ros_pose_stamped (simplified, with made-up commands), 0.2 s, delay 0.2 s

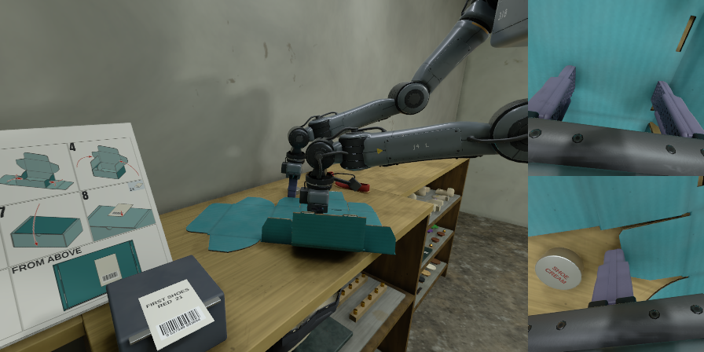R 593 -140 18, 9 0 -100, -9 100 -1, 0. L 478 113 15, 3 0 -100, -9 100 0, 90. Base. Camera 416 757 349, 29 -92 -28, -95 -30 -1
right_pose: {position: {x: 0.5935, y: -0.1400, z: 0.0182}, orientation: {x: -0.046, y: 0.998, z: -0.003, w: 0.044}}
right_gripper: {position: 0.0000}
left_pose: {position: {x: 0.4780, y: 0.1126, z: 0.0152}, orientation: {x: -0.043, y: 0.999, z: 0.000, w: 0.013}}
left_gripper: {position: 0.0902}
base: {forward: 0.0000, left: 0.0000, turn_left: 0.000}

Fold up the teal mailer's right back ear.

right_pose: {position: {x: 0.5893, y: -0.1221, z: 0.0500}, orientation: {x: -0.045, y: 0.996, z: 0.001, w: 0.072}}
left_pose: {position: {x: 0.4741, y: 0.1130, z: 0.0065}, orientation: {x: -0.042, y: 0.999, z: -0.002, w: 0.015}}
left_gripper: {position: 0.0901}
base: {forward: 0.0000, left: 0.0001, turn_left: 0.000}
